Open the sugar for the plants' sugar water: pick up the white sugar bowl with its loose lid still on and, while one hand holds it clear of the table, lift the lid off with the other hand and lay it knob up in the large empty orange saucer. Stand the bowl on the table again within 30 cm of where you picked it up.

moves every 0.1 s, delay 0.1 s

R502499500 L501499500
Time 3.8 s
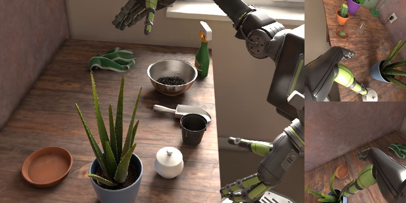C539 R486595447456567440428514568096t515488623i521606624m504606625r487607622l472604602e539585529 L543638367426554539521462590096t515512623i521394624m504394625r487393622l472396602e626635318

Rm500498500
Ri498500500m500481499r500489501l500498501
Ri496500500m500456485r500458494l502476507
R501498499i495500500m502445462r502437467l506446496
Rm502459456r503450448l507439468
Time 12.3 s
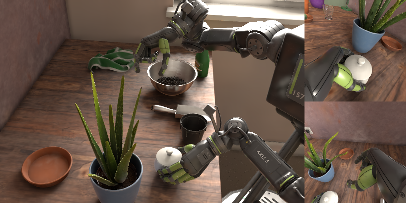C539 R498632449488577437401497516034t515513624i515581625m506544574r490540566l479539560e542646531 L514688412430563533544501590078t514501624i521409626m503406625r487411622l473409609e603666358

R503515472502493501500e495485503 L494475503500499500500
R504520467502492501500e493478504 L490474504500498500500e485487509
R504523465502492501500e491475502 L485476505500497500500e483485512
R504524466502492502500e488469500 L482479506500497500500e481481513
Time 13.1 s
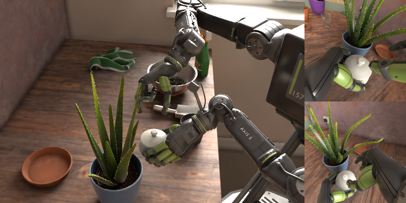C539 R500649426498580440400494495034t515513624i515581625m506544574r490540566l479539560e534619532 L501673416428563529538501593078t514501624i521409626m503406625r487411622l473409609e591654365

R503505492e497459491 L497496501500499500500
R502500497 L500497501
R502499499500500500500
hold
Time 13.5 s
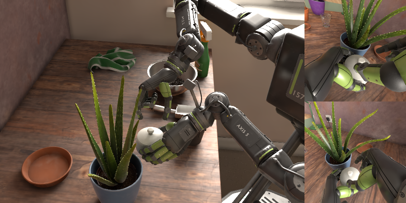C539 R501651423500580440400494493034t515513624i515581625m506544574r490540566l479539560e532602529 L500672416428563528537500593078t514501624i521409626m503406625r487411622l473409609e589653367

Lt502473500i499514500m501509500
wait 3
L502497500
hold
hold
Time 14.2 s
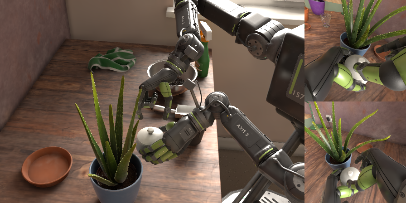C539 R501651423500580440400494492034t515513624i515581625m506544574r490540566l479539560e532601529 L500672416428563528537501593079t514501624i521409626m504406625r487411622l473409609e589653367

hold
R500504497t500506500i500495500
R499509495
R499511494i500495500
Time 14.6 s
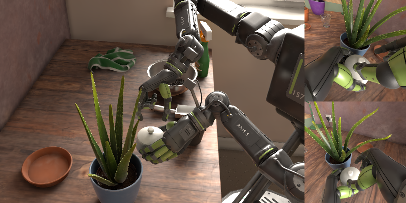C539 R501653423500580440400494492031t515515624i515579625m506544574r490540566l479539560e532601528 L500672416428563528537501593079t514501624i521409626m504406625r487411622l473409609e589653367

R499512494t500504500i500496500
R500512494t500503500i500496500
R500510495t500503500i500496500
R501507496t500504500i500496500
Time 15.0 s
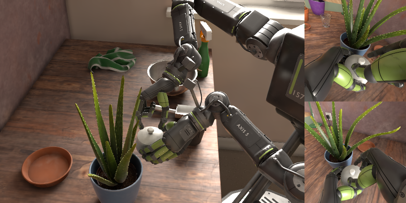C539 R500658420500580440400494492023t515520624i515574625m506544574r490540566l479539560e528598524 L500672416428563528537501593079t514501624i521409626m504406625r487411622l473409609e589653367

R501504497t500504500i500496500 Lt503473500
R501502498t500504500i500496500
Rt500504500i500496500
Rt500504500i500496500
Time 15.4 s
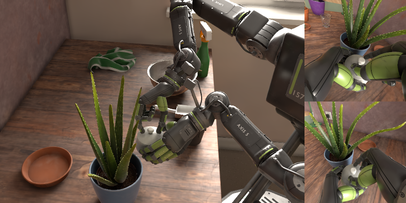C539 R500661419500580440400494493017t515525624i516569625m506544574r490540566l479539560e526598521 L500672416428563528537501593079t515501624i521409626m504406625r487411622l473409609e589653367

Rt500504500i499496500
Rt500504500i500496500
Rt500504500i500496500
Rt500504500i500495500
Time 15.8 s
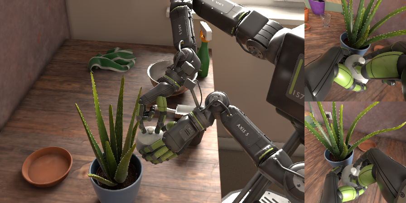C539 R500660419500580440400494493010t515529624i515565625m506544574r490540566l479539560e526598521 L500672416428563528537501593079t516501624i521409626m504406625r487411622l473409609e589653367

Rt500504500i500496500
Rt500501500i500499500
Rt500506498i501494498m500500499r500500499l500500499
R502498500t501512496i502489496m500500497r500500497l501500497
R502495500t501514495i502486495
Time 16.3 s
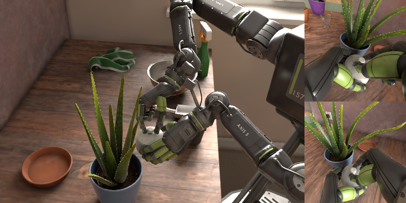C539 R500660419500580440400494493007t515531625i515562626m506544574r490540566l478539559e526598521 L500672416428563528537501593079t516501624i521409626m504406625r487411622l473409609e589653367

R501491500m500500497r500500497l501501497 Lt500473500
R501487501t501514496m500500497r500500497l501500498
R500484503t501512497i502489497m500500497l500500498
R498482509500499500500m500500497r500500497l500500498
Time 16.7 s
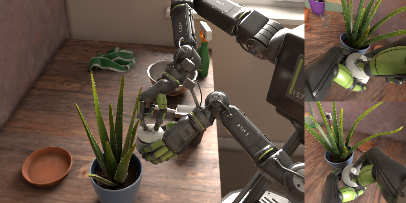C539 R500657420500580440400494493006t515532624i515561625m506544571r490540562l479540556e528597523 L500672416428563528537501593079t515501624i521409626m504406625r487411622l473409609e589653367

R497482513500497501500t501508498i501494498m500500497l500500498
R499488512500496501500t500507498m500500497r500501497l500501498e517491514
R499494514t501508498i501492498m500500497l500501498e519457502
R497495517501499500500t501510497i501490497m500500497r500501498e521458502
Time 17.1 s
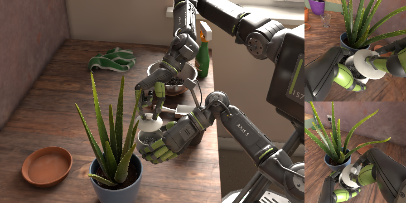C539 R498651424502580440401494489006t515532624i516562625m506544567r490540559l479540553e534599530 L500672417428563528537501593079t515501624i521409626m504406625r487411622l473409609e589653367

R497495517t501511497i501489497m500500497r500501498l500501499e520473504
R494496523t501513496i502488496m500501498l500501499e522478506
R489498534500502500500t501514496i502486496r500501499e527478508
R484500539500504500500r499502499e526483508
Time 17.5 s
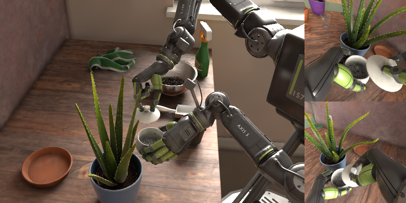C539 R496650433503580440401494488006t515532624i515562625m506545563r490541557l478541552e543585531 L500672416428563528537500593079t515501624i521409626m504406625r487411622l473409609e589653367

R481505539500507500500e519491507
R475510535500509500500e507503506
R469515530501511500500e497513506
R464519523501511500500e487523503
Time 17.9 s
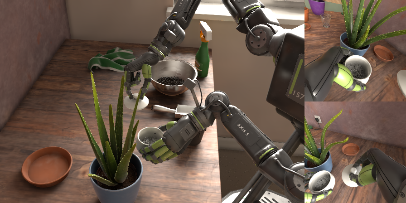C539 R486652449497580440400494497006t515532624i515561625m506545563r490543556l478542551e551582535 L500671417428563528537501593079t515501624i521409626m504406625r487411622l473409609e589653367

R460521515500512500500e480531502
R459522506500512500500e474537498
R458521497501511501500e471546495
R458520489501511501500
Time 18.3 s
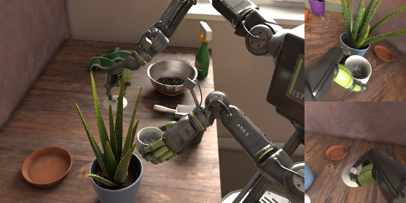C539 R469662456487580441401495514006t515532624i515561625m506545563r490543556l478542551e543594535 L500672417428563528537501593079t515501624i521409626m504406625r487411622l473409609e589653367

R458518484500510501500
R460517479500509501500
R462515474500508501500e479583464
R464512468500506501500
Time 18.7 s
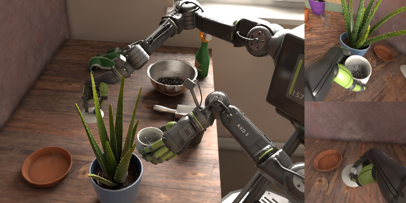C539 R450671450479580444404494528006t515532624i515561626m506545563r490543556l478542551e532627530 L500672416428563528537501593079t515501624i521409626m504406625r487411622l473409609e589653367

R466509464500505501500
R468509462
R470506461 L502498500
R474505460500499501500
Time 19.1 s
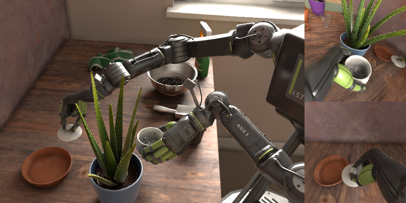C539 R434678435476580446406495534006t515532624i515561626m506545563r490543556l478542551e523648508 L500672416428563528537501593079t515501624i521409626m504406625r487411622l473409609e589653367

R477504462500497501500
R482503467500496501500
R487502474500495501500
R491502481499495501500
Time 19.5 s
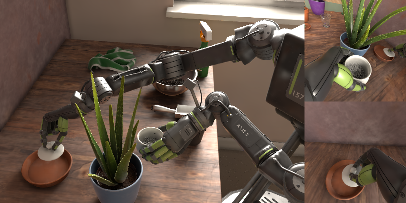C539 R424681419478581445405495530006t515532624i515561626m506545563r490543556l478542551e517651488 L500672416428563528537500593079t515501624i521409626m504406625r487411622l473409609e589653367

R495503488
R499503493
hold
R501498499
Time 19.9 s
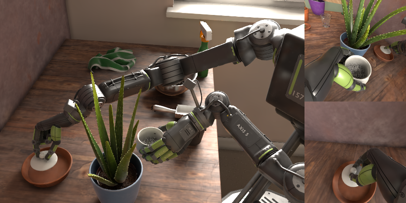C539 R421683413481580444403494525006t515532624i515561626m506545563r490543556l478542551e516651480 L500672417428563528537501593079t515501624i521409626m504406625r487411622l473409609e589653367

hold
hold
R502499500
R502501501
R502503501
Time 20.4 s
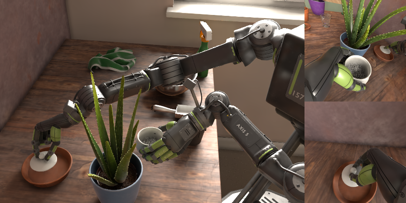C539 R421683413480580443403494526006t515532624i515561626m506545563r490543556l478542551e516651480 L500672417428563528537501593079t515501624i521409626m504406625r487411622l473409609e589653367

R502504501
R503504500
R503504501
R502503501e499498501
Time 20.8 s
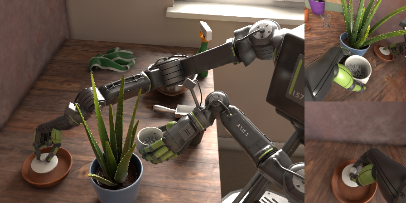C539 R421686413480580443403494526006t515532624i515561626m506545563r490543556l478542551e517652480 L500672417428563528537501593079t515501624i521409626m504406625r487411622l473409609e589653367

R502504501
R502503500
R502504500
R502504500
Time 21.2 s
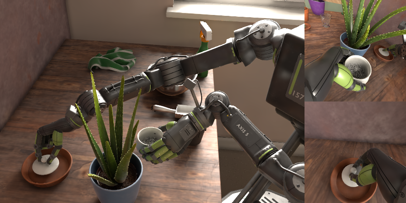C539 R422688413480580443403494526006t515532624i515561626m506545563r490543556l478542551e517652481 L500672417428563528537501593079t515501624i521409626m504406625r487411622l473409609e589653367

R502504500
R502503500
R501503500
R501502500
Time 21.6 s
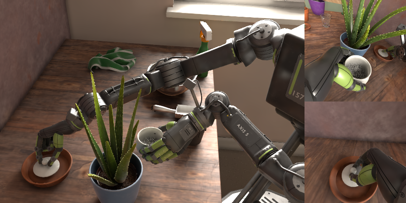C539 R422691413480580443403494525006t515532624i515561626m506545563r490543556l478542551e517653480 L500672416428563528537501593079t515501624i521409626m504406625r487411622l473409609e589653367

R502498500
hold
hold
hold
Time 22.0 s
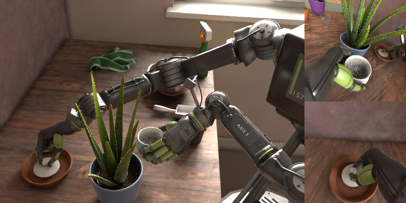C539 R422691413480580443403494525006t515532624i515561626m506545563r490543556l478542551e517653480 L500672416428563528537501593079t515501624i521409626m504406625r487411622l473409609e589653367

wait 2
Rt501509498i501491497
Rt500502499i500498499
Rt500498500i500502500
Rt500497500i500503500
Rt500494500i500506500m500500501r500499501l500500501
Rt500491500i500509500m500498504r500497503l501498503
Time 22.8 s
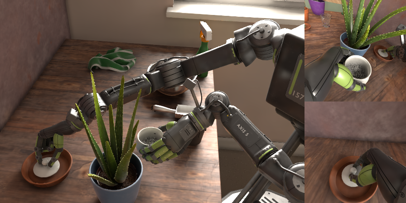C539 R422691413480580443403494526009t515530624i515564626m506545563r490543556l478542551e517653480 L500672416428563528537501593079t515501624i521409626m504406625r487411622l473409609e589653367

Rt500493500i500506500m500497505r500498506l501497504
Rt500497500m500498508r500500505l500499504
Rm500500506r500500503l500500502
Rm500501505r500500502l500500502
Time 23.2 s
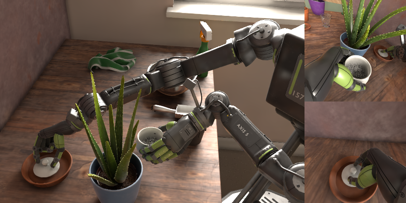C539 R422691413480580443403494526019t515522624i515571625m506542569r490541561l478539555e517653480 L500672416428563528537501593079t515501624i521409626m504406625r487411622l473409609e589653367

R502496500r500500502
R502492502r500500502l501500502 L504499499
R504488507500499500500m500500501r500500502 L508500498500501500500
R507485514501498500500r500500502l501500502 L515504495500502500500
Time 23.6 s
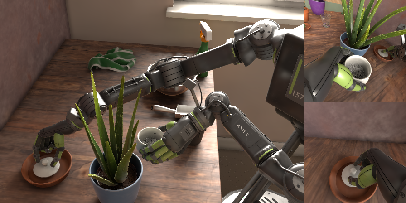C539 R422690414480580443404494526020t515522624i515571626m506543573r490541564l478539557e517653481 L500672416428563528537501593079t515501624i521409626m504406625r487411622l473409609e590653367

R511483522 L522510493500503500500
R516483528502498500500r500499501 L526517492500504501500
R519486532502498499500 L525521492500504501500e517513481
R520488530503498499500 L519523494500503500500e513510487
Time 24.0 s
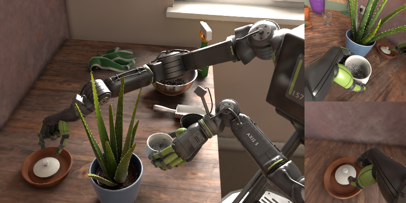C539 R426684423481581445403494523020t515522624i515571625m506543574r490541566l479539559e518651493 L508677414429563531541501591079t515501624i521409626m504406625r487411622l473409609e595658360

R519490526503498499500 L512521497
R517492521 L507517498501501500500
R514494516501499499500 L503512498e508511502
R510494511501499499500 L502508499e507512505
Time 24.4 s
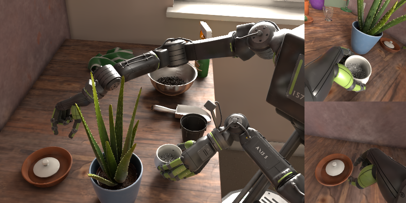C539 R433680435483583447402494521020t515522624i515571625m506543574r490540566l479539559e522647507 L514686413430563534544500590079t515501624i521409626m504406625r487411622l473409609e600662356

R508495507 L502504500t501474500i498514500r502505500e505509505
R506497505 L502502500
R504498503501500500500 L501500500
hold
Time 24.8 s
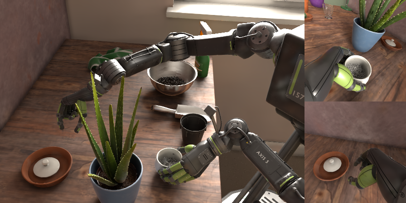C539 R436679438484584448402495520020t515522624i515571625m506543574r490540566l479539559e524645512 L514689412430563534544500590079t515501624i520409626m504406625r488411622l473409609e603666358

hold
R501498500
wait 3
R502498501
hold
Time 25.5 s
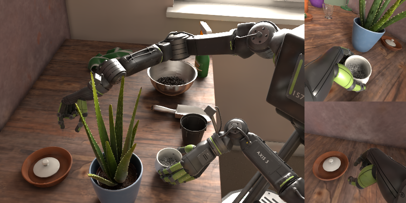C539 R436679439484584448402494520020t515522624i515571625m506543574r490540566l479539559e524645512 L514689412430563534544500590079t515501624i520409626m504406625r488411622l473409609e603666358

R501498500
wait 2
L502499499t501477500i499512500m501507499r501504500
Lt500490501i499506500m500503500r500502500
Lt500501500i500499500m500499500r500499500
L503498499t500502500i500497500m500497500r500497500l500498499
L504497498t500504500i500495500m500495500r500495500l500496498
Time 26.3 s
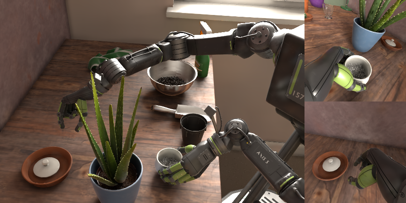C539 R436678439485584448402495520020t515522624i515571625m506543574r490540566l479539559e524644512 L514689412430563534544500590081t515503624i520409625m504405625r487411622l473409609e603666357

L506495498t500509499i500487499m500489500r500485500l499487494
L508491496r500488500l499487494
L511487494t500505499r500492500
L516480492r500496500l500496498
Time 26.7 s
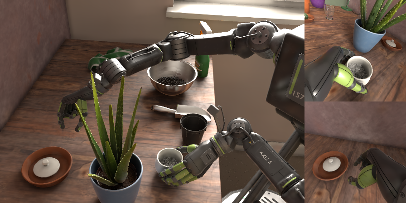C539 R436678439485584448402494520020t515522624i515571625m506543574r490540566l479539559e524644512 L516687411430563534544500590096t515511623i521396625m504395626r487397622l472400604e604666356

L520473491e503493487
L521470489e501490486
L520470490e500491488
L516474492e500493491
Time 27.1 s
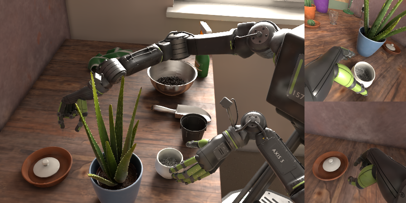C539 R436678439484584448402494520020t515522624i515571625m506543574r490540566l479539559e524644512 L524677408430563534544500590096t515513623i521395625m504394625r487393622l472396602e606664350

L512479494
L507488497
hold
hold
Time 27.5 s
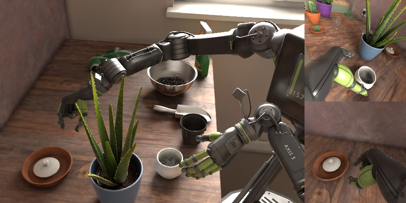C539 R436678439484584448402494520020t515522624i515571625m506543574r490540566l479539559e524644512 L529669405430563534544500590096t515513623i521395625m504394625r487393622l472396602e606661347

hold
hold
hold
hold
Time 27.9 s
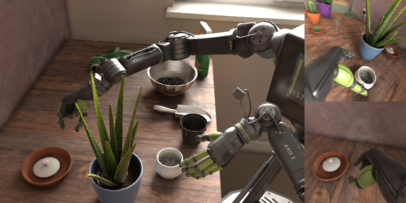C539 R436678439484584448402494520020t515522624i515571625m506543574r490540566l479539559e524644512 L529669405430563534544500590096t515513623i521395625m504394625r487393622l472396602e606661347

hold
hold
hold
hold
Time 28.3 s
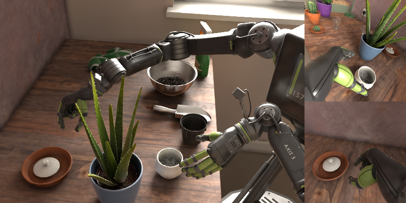C539 R436678439484584448402494520020t515522624i515571625m506543574r490540566l479539559e524644512 L529669405430563534544500590096t515513623i521395625m504394625r487393622l472396602e606661347

done
